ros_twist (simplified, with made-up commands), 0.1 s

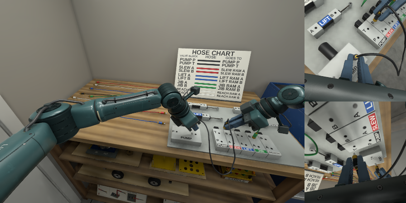R 501 -307 973, 26 53 -80, -90 43 -1, 11. L 495 -165 974, 20 -56 -80, -94 -35 0, 11. Base. Head 0 34. Camera 118 0 1349, 83 0 -56, 0 -100 0

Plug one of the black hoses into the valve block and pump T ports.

right_twist: {linear: {x: 0.000, y: 0.000, z: 0.000}, angular: {x: 0.00, y: 0.00, z: 0.00}}
right_gripper: {position: 0.000}
left_twist: {linear: {x: 0.000, y: 0.000, z: 0.000}, angular: {x: 0.00, y: 0.00, z: 0.00}}
left_gripper: {position: 0.000}
cmd_vel: {linear: {x: 0.000, y: 0.000}, angular: {z: 0.00}}
head: {pan: 0.00, tilt: 0.00}
